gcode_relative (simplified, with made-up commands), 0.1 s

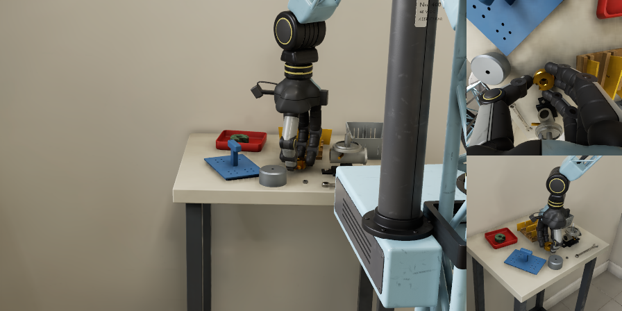R 664 212 892, 2 -1 -100, 90 -43 3, 41, tips 0 -34 176, 30 9 178, 0 30 178, -30 6 178. Camera -935 483 1426, 95 -8 -31, -8 -100 1

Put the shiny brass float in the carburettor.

G91 G1 X-1.2 Y-3.2 Z17.6 A0.0 B0.0 C-1.5 S26.3
M100 (index) 0.0 -1.6 0.3
